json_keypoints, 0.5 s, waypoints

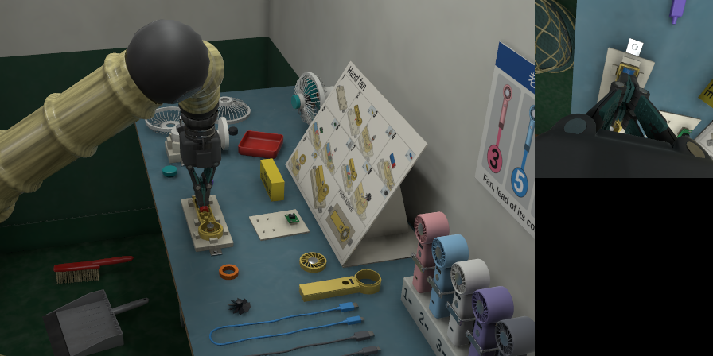R 631 -184 50, 0 0 -100, 92 -39 0, 0. Base. Camera -120 -1375 929, 53 68 -51, 79 -61 2
{"arm": {"points": [631.2, -184.4, 169.6, 622.0, -180.0, 49.6, 640.5, -187.8, 49.5]}, "base": [0.0, 0.0, 0.000]}

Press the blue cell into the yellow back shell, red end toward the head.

{"arm": {"points": [639.1, -190.6, 199.6, 618.9, -181.5, 79.6, 659.5, -198.5, 79.5]}, "base": [-0.1, 0.0, -0.001]}
